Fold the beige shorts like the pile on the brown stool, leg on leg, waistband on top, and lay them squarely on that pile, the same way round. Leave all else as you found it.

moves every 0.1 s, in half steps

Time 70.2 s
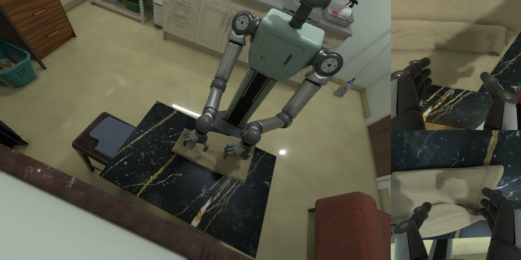C559 R540729356499600497409500541099t500441645i523558647m500558647r477558647e569691441 L599732345499600497599500483100t500560645i523443647m500442647r477442647e669698394

R499532491503500499500 L496528494
R498532493503500499500 L497528497503500499500
R499528496 L498526499
R501524498 L498522499
R502514501500500500500 L500512500500498500500
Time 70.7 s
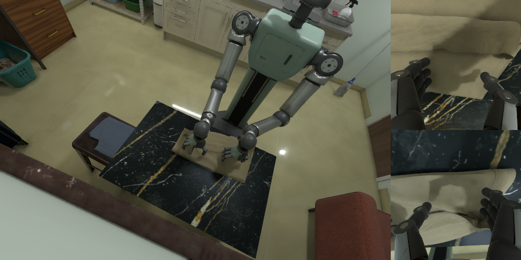C559 R540738354500600500409500541099t500441645i523558647m500558647r477558647e570690439 L598740344500600500599499483100t500560645i523443647m500442647r477442647e666699397

hold
hold
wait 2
R499500502 L501500503
R499504502 L501504503
R499508502 L501506503
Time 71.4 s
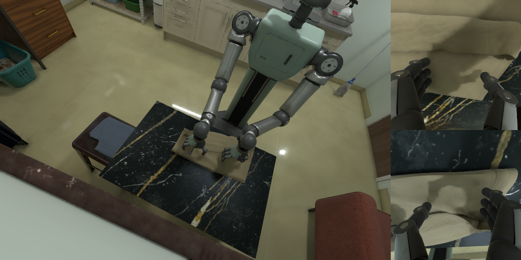C559 R540739354500600500409500541099t500441645i523558647m500558647r477558647e570690439 L598740344501600500599499484100t500560645i523443647m500442647r477442647e665699397

R502508501 L502506501
R502508501 L502506501499502502500
R501508503 L501508503
R501508503 L501508503500500500500
R501508503 L501506503
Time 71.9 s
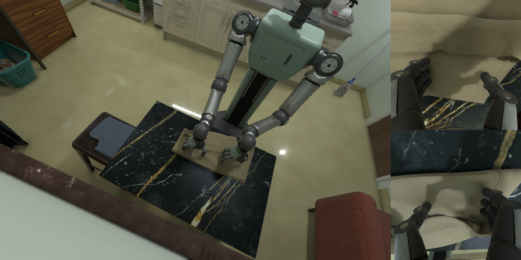C559 R540742354500600500409500541099t500441645i523558647m500558647r477558647e570690439 L598743344500600500599500483100t500560645i523443647m500442647r477442647e665699399

R500508500 L500506500
R500508500 L502508501
R499508502500502500500 L501508503
R501508503 L501506503
R501508503 L501506503
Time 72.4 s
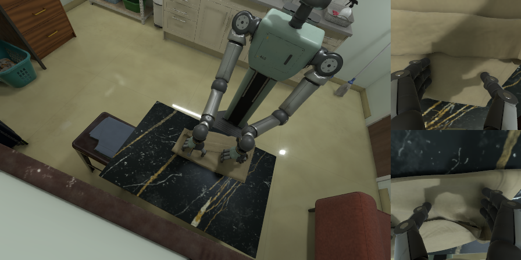C559 R540745354500600500409500542099t500441645i523558647m500558647r477558647e570690439 L598745344500600500599500484100t500560645i523443647m500442647r477442647e665700400

R501508503 L502506501
R501508503 L500508500
R502510501 L499508502
R501496503 L501496503
Li500499500
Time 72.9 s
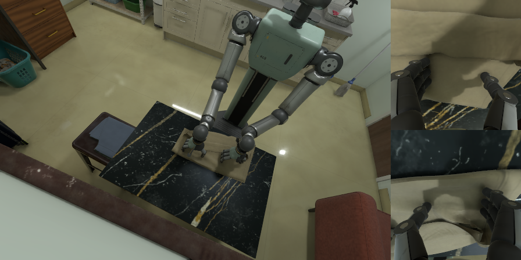C559 R540746354500600500409500542100t500441645i523558647m500558647r477558647e570690439 L598746344500600500599500484100t500560645i523442647m500442647r477442647e665700400

R499500502
hold
hold
hold
R502496505 L502496505
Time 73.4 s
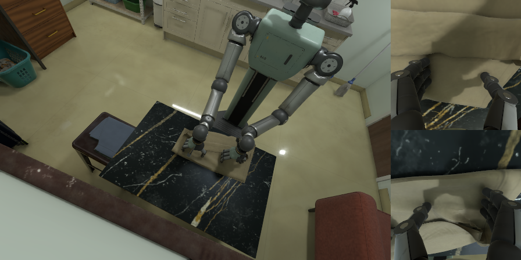C559 R540746354500600500409500542100t500440645i523558647m500558647r477558647e570690439 L598746344500600500599500484100t500560645i523442647m500442647r477442647e665700400

R505494510 L505494510
R508492513500498500500i500499499 L506494513
R508492513 L508494513
R508496513500498500500 L509496516
R507498515i500501500 L509498516
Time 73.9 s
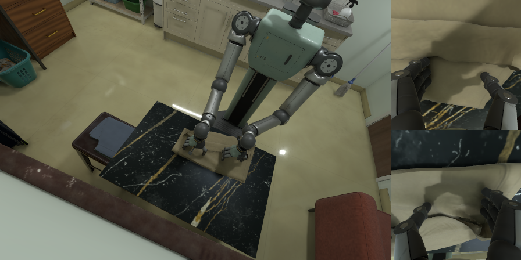C559 R541745357500600500409500541100t500441645i523557646m500558647r477558647e571692442 L600745347500600500599500484100t500560645i523442647m500442647r477442647e668701401

R507498517500498500500 L508500518502502501500
R507500517500496500500 L508500518
R507500517 L510500519
R507498517500498500500 L510500519
R506500519500496500500 L510500519
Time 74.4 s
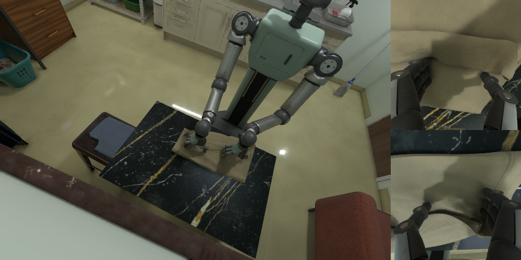C559 R543745362500600500408500539100t500440645i523558646m500558647r477558647e572695446 L602745352500600501599500483100t500560645i523442647m500442647r477442647e671703403

R507500517 L508498518500502500500
R508500518500498500500 L508498518
R508498518500496500500 L510498519
R507496517 L510498519
R508498518500498500500 L510498519
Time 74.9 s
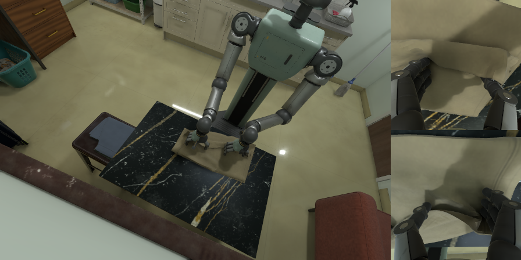C559 R544745366500600500407500536100t500440645i523558646m500558647r477558647e573698451 L604745356500600500598500482100t500560645i523442647m500442647r477442647e675704405

R508498518500498500500 L510500519
R507498517500496500500 L508498518
R506498519 L508498518
R507498517500498500500 L508498518
R507500517500498500500 L508500518500502500500
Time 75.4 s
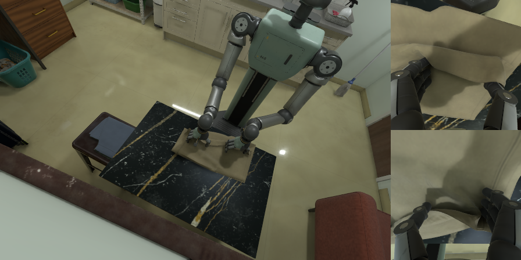C559 R546745371500600500406500533100t500440645i523558646m500558647r477558647e574701455 L607745361500600500598500482100t500560645i523442647m500442647r477442647e679705407

R505498515500498500500 L509498516
R505498515500498500500 L509498516
R505500515500496500500 L507500515
R505500515 L508500513i500501500
R504498512 L507498511
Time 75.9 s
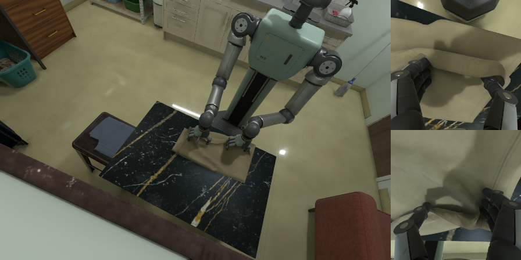C559 R548745375500600500405500531100t500440645i523558646m500558647r477558647e575702459 L609745365500600500598500481100t500560645i523441647m500442647r477442647e682706408

R504498508 L504498508
hold
hold
hold
R503498510t500496500i500503500m500503500r500503500 L506498506498502499500t500504500i500497500m500496500r500496500
R505498517500502500500t500493500i500507500m500507500r500507500 L509498512498504499500t500507500i500492500m500493500r500493500
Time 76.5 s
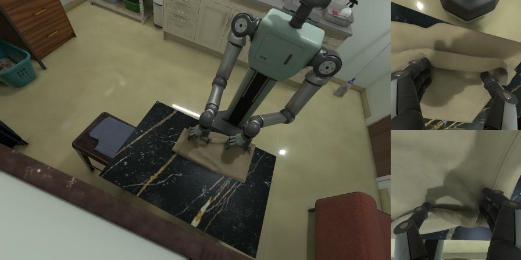C559 R548745375500600500405500531100t500440645i523558646m500558647r477558647e576703460 L609745366500600500598500481100t500560645i523442647m500442647r477442647e683706408

R507498522t500490500i500509500m500510500r500510500 L511500517500504500500t500510500i500487500m500490500r500490500
R506498519500502500500t500492501i500511500m500510500r500511500 L511500517500504500500t500508500i500487499m500491500r500491500e511500500
R505500521500504500500t500492501i500507501m500508500r500509500 L511498517500504500500t500506500i500490499
R505500521500504500500t500494500i500505500m500505500 L512498515500504500500t500504500
R505498521500504500500 L511500517500504500500t500502500i500501500
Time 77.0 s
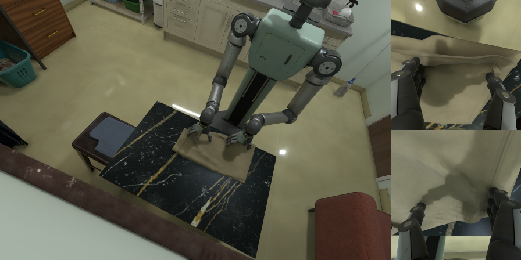C559 R550745381500600500406500534126t500427646i523572647m500573647r477573647e577705465 L612745370500600500597500477124t500571645i523424645m500429647r477429647e688707409

R506498524500504500500i500501500 L511498517500504500500i500505501
R506498524500504500500 L513498517500504500500i500505501
R508500524 L513500517500504500500
R508500524500502500500 L513500517500504500500
R508498524500504500500 L512498519500504500500i500502501
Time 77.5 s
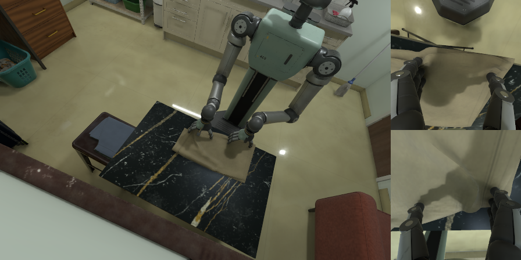C559 R551745387500600500407500536126t500425645i523573646m500573647r477574647e578707471 L615745374500600500596500473125t500572645i523428646m500429647r477429647e692707411

R508498524 L514500520500504500500
R509498522500502500500 L515500518i500501500
R510500525 L515498518500502500500
R510500525500502500500 L515498518
R510500525 L514498520500504500500
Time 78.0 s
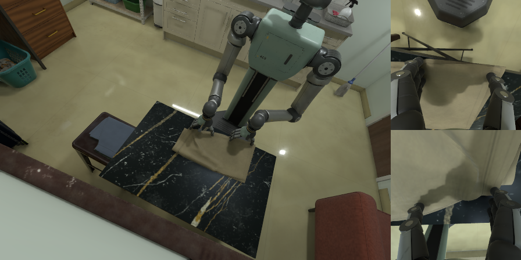C559 R554745394500600500408500539126t500425645i523573646m500573647r477574647e579708477 L619745379500600500596500471125t500572645i523430647m500429647r477429647e697708413

R508498524500502500500 L514500520
R509500527 L515500518
R510500525500502500500 L515500518500502500500
R510498525 L515498518500504500500
R508498524500502500500 L515498518
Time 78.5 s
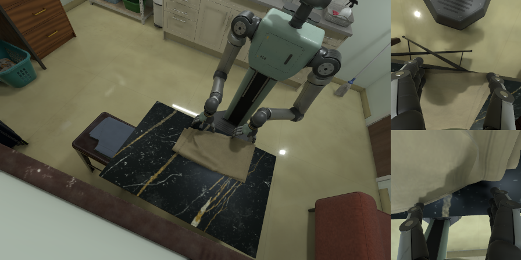C559 R556745400500600500408500540126t500425645i523573647m500573647r477574647e580709484 L623745384500600500595500468125t500572645i523430647m500429647r477429647e702707415

R510500525 L514496520
R510500525500502500500 L512494519498502499500e520496492
R509494522 L512492519497502501500e520496490
R510492520497500501500 L511492517497500501500
R510490520e512500521 L509490516497500501500
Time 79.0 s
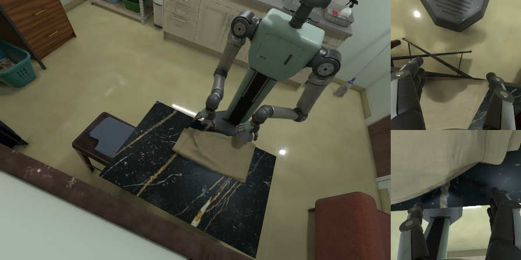C559 R558744406499600499409500541126t500425645i523573647m500573647r477574647e581710490 L626744389499600498594500467125t500572645i523430647m500429647r477429647e708707414

R510488520497500501500 L509488516495500502500
R509486516495500502500 L506486513495500502500
R506484513492500504500 L505484508495500502500
R503480510492500504500 L504482508492500504500
R504480508492500504500 L504482508492500504500
